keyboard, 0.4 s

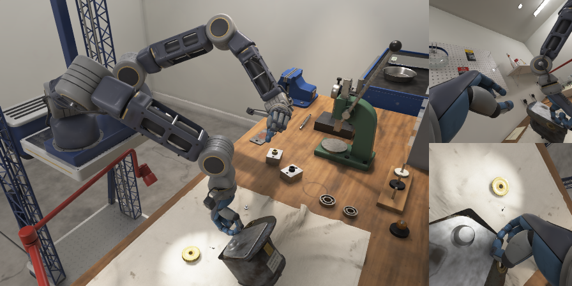R 49 630 576, 60 70 -38, -54 71 45, 0, tips 15 30 89, 15 48 92, 6 36 54, -8 34 49. L 144 471 773, -34 41 -84, -15 86 48, 6, tips 13 -26 104, 13 -53 105, 5 -36 62, -8 -34 55. Camera 704, -1 54 84, 100 1 0

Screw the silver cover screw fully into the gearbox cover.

R> r1 i10 e12 l6 z2 thumb -1 -9 3 index -2 10 4 middle 0 0 1
